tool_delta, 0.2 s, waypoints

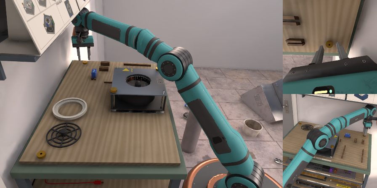R -289 507 1080, 0 100 0, -95 0 -30, 41. Camera 560, 4 56 83, 100 -7 0

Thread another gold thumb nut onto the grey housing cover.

R500499521499500500500
